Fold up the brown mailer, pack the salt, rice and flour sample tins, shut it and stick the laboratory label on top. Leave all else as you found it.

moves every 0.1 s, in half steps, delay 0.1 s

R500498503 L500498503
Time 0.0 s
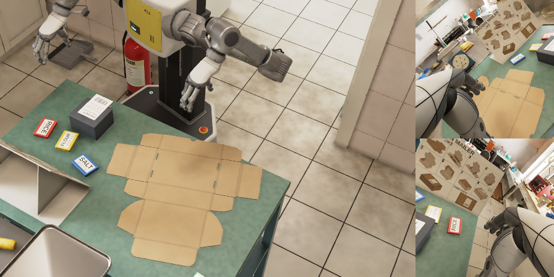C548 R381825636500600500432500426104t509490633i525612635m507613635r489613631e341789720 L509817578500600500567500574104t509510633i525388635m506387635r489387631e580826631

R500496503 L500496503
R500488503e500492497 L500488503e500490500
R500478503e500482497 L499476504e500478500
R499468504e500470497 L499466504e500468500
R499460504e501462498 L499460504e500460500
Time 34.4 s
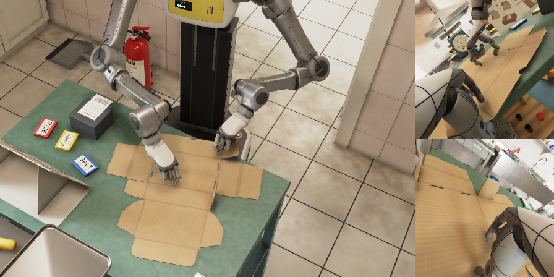C548 R486879542501600499564498423038t513514626i516589629m506547580r489544571e427834637 L533879575486598484564521574026t515480623i517422623m506453580r489457571e623851656

L438484499500500500500t501494499
L445468490t502491499
L455460482t502489499
Ri500514501 L461460472500498500500t502487498
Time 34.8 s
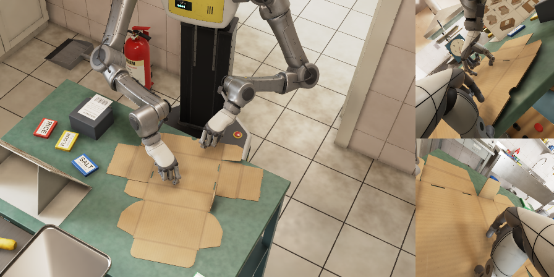C548 R486879542501600498564498423037t514516626i515591629m506547580r489544571e427834637 L521875575486598484563521574029t514483623i517422623m506453580r489457571e613856652

Rt500498502i501512502 L470464467500492500500t502487498
Ri501510502 L476468464500488500500t503486497
R500538506t499496502i502509502 L480478459500488500500t503484497
R502540504i502508501 L481486457500490500500t503482497
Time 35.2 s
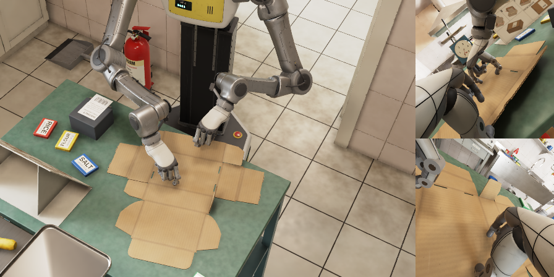C548 R486879542502600498563497423036t514518626i514593630m506547580r489544571e427835637 L516868570488598483559521578030t514484623i517422623m506453580r489457571e606857643

R502542504t499495501i503507501 L484496457499490502500t504479497
Rt499494501i503506501 L488504456499490502500t504480498
R500542506i503506502 L494506461499490502500t502488499
Rt499494502i504505503 L499502465500492500500t501493499
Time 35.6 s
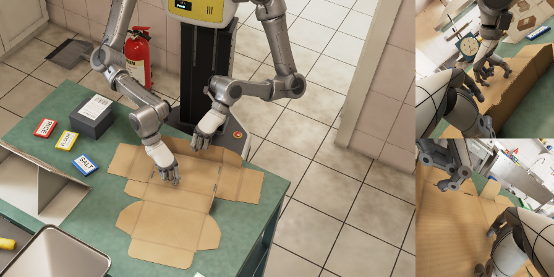C548 R486879541502600498563497422037t514517626i515592629m506547580r489544571e427835637 L513866563489598483553521582015t517469620i517422623m506453580r489457571e599858638

L498506469500492500500t501497500
Ri504504502 L498508469500492500500t500499500
Ri504504502 L499510470498492499500t500501501
Ri504503502 L500512469498492499500t500502501
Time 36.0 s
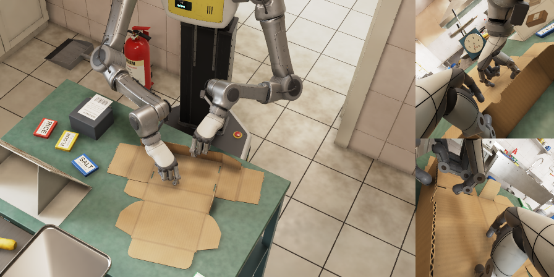C548 R486879541502600497563496422037t514516626i515592629m506547580r489544571e427835637 L513866558490598482548521585014t517468620i517422623m506453580r489457571e595858635

Rt499494501 L501516472500492500500t500503501
Ri505502502 L502516473500492500500t500502502
Rt499493501i505501502 L503516481t500501502
Lt500500502
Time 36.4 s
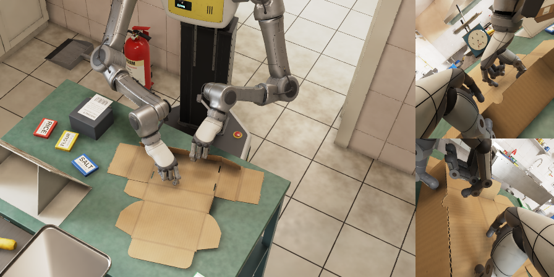C548 R486879541503600497562496422037t514516626i515592629m506547580r489544571e427835637 L512867554491598481543521588021t516475621i517422623m506453580r489457571e592858634

Ri505499503 L505512491t500499502
Rt499494501
Ri505498503 L505510488
Rt499494501 L507514477500504500500
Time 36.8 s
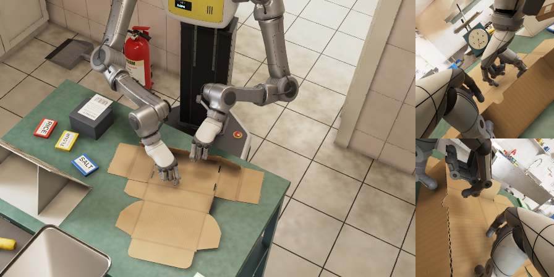C548 R486879541503600496562496422038t514515625i516591629m506547580r489544571e427835637 L512868554491598481543521588024t515478622i517422623m506453580r489457571e591858634

Ri505498503 L511516465500506500500t501496501
Ri504497502 L510516467499506502500
Ri503497502 L505512478t501495500
Rt499495501 L502516491
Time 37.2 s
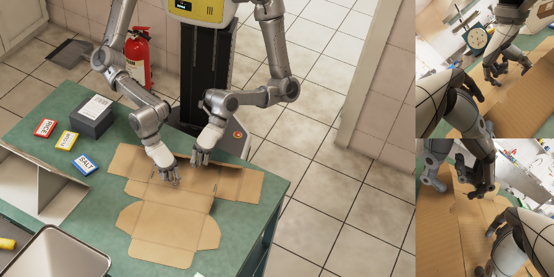C548 R486879541503600497562496422039t513513625i517590629m506547580r489544571e427835637 L513870549491598482545521587023t515477623i517422623m506453580r489457571e593857632

Ri503497502 L501520493
L502520494t501495499
R499542510i503496502
hold
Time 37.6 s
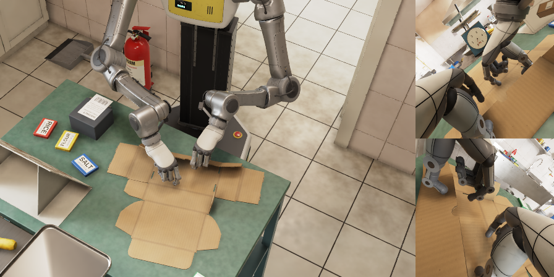C548 R486879541503600497563496422039t513513625i517590629m506547580r489544571e427835637 L513871549491598481545521587022t515476622i517422623m506453580r489457571e592857632

R499544510i502496502
Rt499494501i502495502 Lt501496501
Lt501496502
R498544511
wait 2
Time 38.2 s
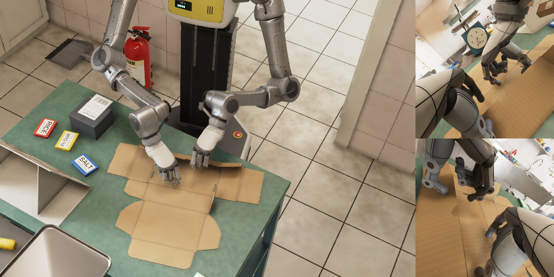C548 R486879541503600497563496422039t513512625i516589629m506547580r489544571e427835637 L513871549491598481546521587022t515476622i517422623m506453580r489457571e593857632

Rt499494501i503495502
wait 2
Rt499494501
Rt499493501i503494502 Lt501496502
hold
Lt500497502
Rt499493501
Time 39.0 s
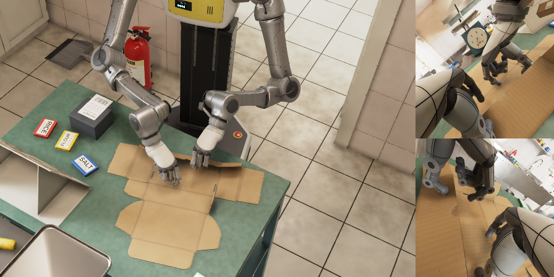C548 R487879541503600496563496422040t513511624i516589629m506547580r489544571e427835637 L513871549491598481546521587022t515476622i517422623m506453580r489457571e593857632

Rt499492501
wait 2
L504500501
L509488508500502500500
L520482517500508500500
L532484524500512500500e553486509
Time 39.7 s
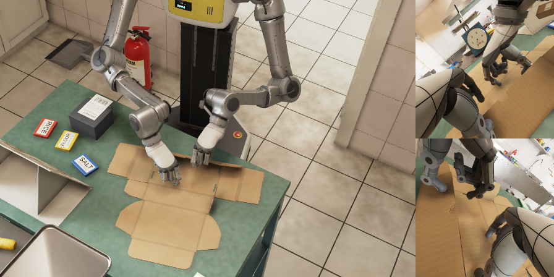C548 R487879540503600497563496422041t513511624i516588629m506547580r489544571e427835637 L514869550491598481546521586021t515475624i517422623m506453580r489457571e593857632

Ri502494502 L543490529500514500500
L549498529500514500500t500500499
L553502521502512501500t500501499
L556506514502510501500
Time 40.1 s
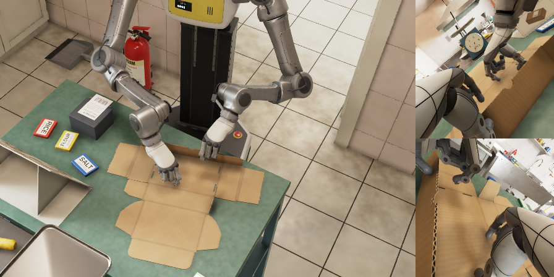C548 R487879540503600497563496422041t513510624i516588629m506547580r489544571e427835637 L522867556489598482554521581020t516474623i517422623m506453580r489457571e604854635

L564512502496504505500t500501499
Ri503495502 L572516490492500506500
L572520480493504505500t500501499
L563520472496512502500t500501500
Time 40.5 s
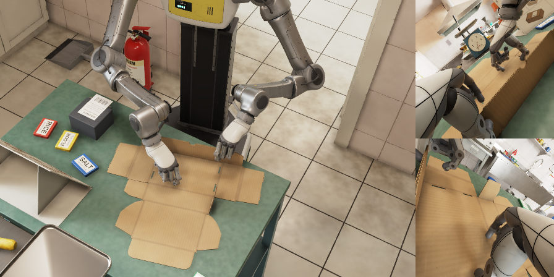C548 R487879540503600497563496422041t513510624i516588629m506547580r489544571e427835637 L536869556485597479555525579022t515475622i517422623m506453580r489457571e616851643

L532514459500522500500
L500508450501530498500
L472500450500536500500
L456498459500538500500
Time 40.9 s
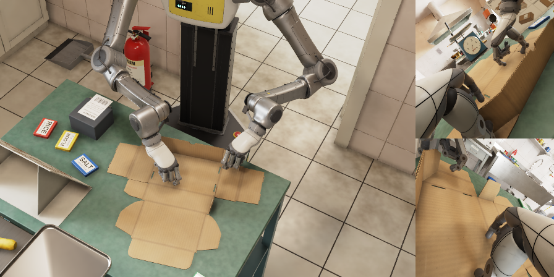C548 R487879540503600497563496422041t513510624i516588629m506547580r489544571e427835637 L541872547482597482568526569023t515477622i517422623m506453580r489457571e626841639

L444494473500538500500
L435492487500540500500
Ri503496502 L435494502500540500500t500498500
L437494515502540501500
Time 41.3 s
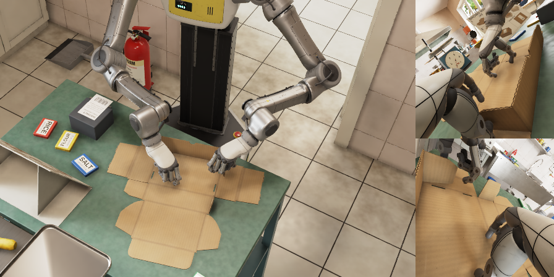C548 R487879540503600497563496422041t513510624i516588629m506547580r489544571e427835637 L529871543478597487584526547024t515477622i517422623m506453580r489457571e624831623

L444494528502540501500
L450494536502540501500
L459498544500538500500
L465500547500534500500t500498499
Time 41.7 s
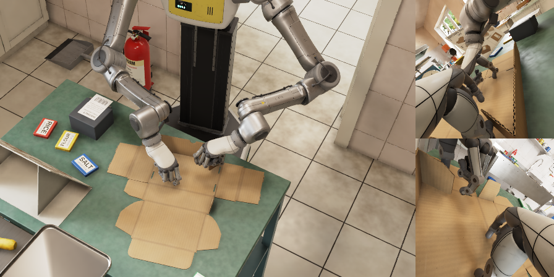C548 R487879540503600497563496422041t513510624i516588629m506547580r489544571e427835637 L519870549475597493594526522023t515477622i517422623m506453580r489457571e621825614

L475502544503530500500
L483502538503526500500
Ri504497503 L491504529503520500500
L495504522500514500500
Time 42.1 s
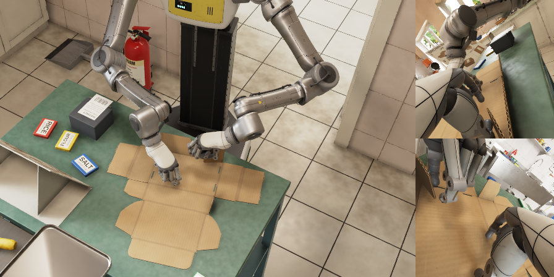C548 R487879540503600497563496422041t513510624i516588629m506547580r489544571e427835637 L514870558474597499597526503022t515475622i517422623m506453580r489457571e619823611

hold
L499500502
L498496487t500500501
L500492476
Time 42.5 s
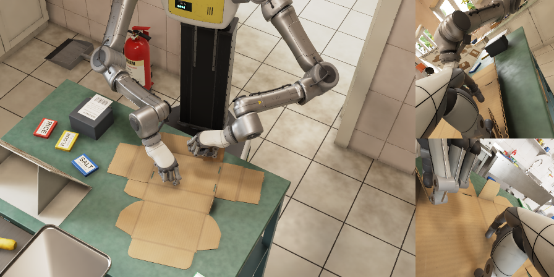C548 R487879540503600496563496422041t513510624i517588629m506547580r489544571e427835637 L514871560474597499597526499021t516475622i517422623m506453580r489457571e619823611

L503482466
Ri503497502 L510474461t500501500
L516458463
L523446470
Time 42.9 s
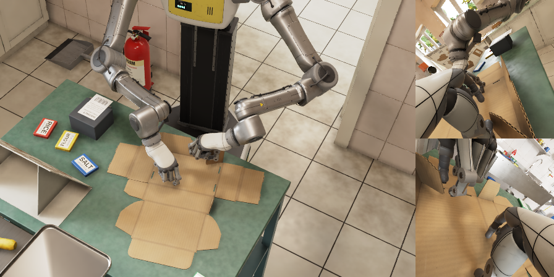C548 R487879540503600496563496422041t513510624i517588629m506547580r489544571e427835637 L515866553474597500597526499022t515476623i517422623m506453580r489457571e617821608

L535452477
L548466483
L569476478504494498500
L586484471505486497500
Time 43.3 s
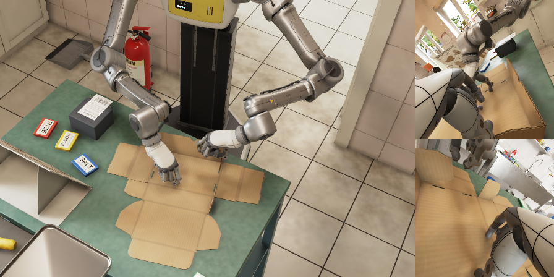C548 R487879540503600497563496422041t513510624i517588629m506547580r489544571e427835637 L524858548474597499597526499023t515476622i517422623m506453580r489457571e620815607

L591498462508474494500
Ri502497503 L589516458509466492500
L584524454508464491500
L582528454508464491500
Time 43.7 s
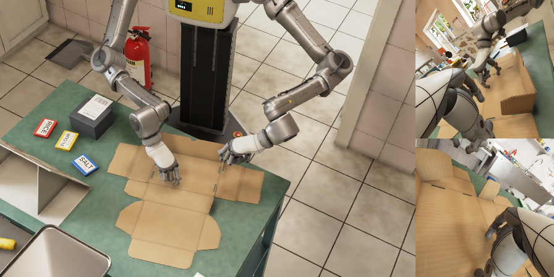C548 R487879540503600497563496422041t513510624i516588629m506547580r489544571e427835637 L543858541478598500596521519023t515476622i517422623m506453580r489457571e628811612

Ri502497502 L582528454509462489500
L580530455509462489500
L571534460508466491500e509492505
L557540467507474492500e503498503
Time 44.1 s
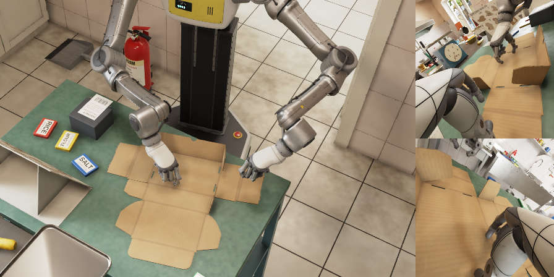C548 R487879540503600497563496422041t513510624i516588629m506547580r489544571e427835637 L560864531484599502589513544023t515476622i517422623m506453580r489457571e632809615

L534546479504484495500
Ri503498502 L513548490500492497500
L497550500
L492548501
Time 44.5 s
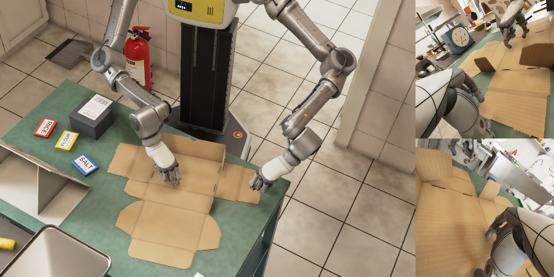C548 R487879540503600497563496422041t513510624i516588629m506547580r489544571e427835637 L566873528486599503584510554023t515476622i517422623m506453580r489457571e632810615

L490540502
L492528501
L490514502
L487506502
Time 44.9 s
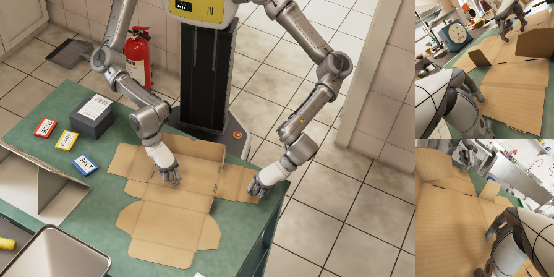C548 R487879540503600497563496422041t513510624i516588629m506547580r489544571e427835637 L565880528486599503584510554023t515476622i517422623m506453580r489457571e630815615

L485500503
L485498503
L489498504
L493498502
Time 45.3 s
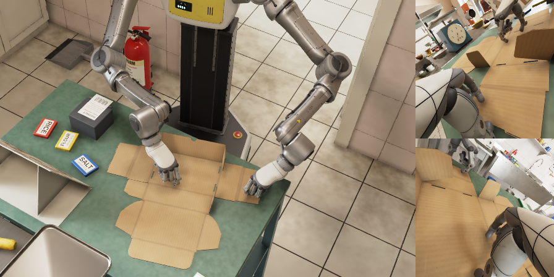C548 R487879540503600497563496422041t513510624i516588629m506547580r489544571e427835637 L563880528487599502584510554024t515478623i517422623m506453580r489457571e629815615

L495488503t501497499
Ri502498503 L493476502
L487464502t501496499
L480458504
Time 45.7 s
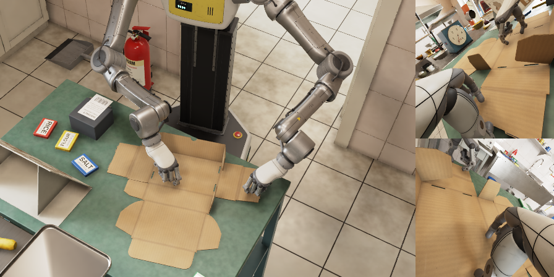C548 R487879540502600497563496422041t513510624i516588629m506547580r489544571e427835637 L562877529487599502584510554025t515479622i517422623m506453580r489457571e630814615

L476458506t501495499
L474464506t501494499
L465468507t501493499
Ri502499503 L458470509
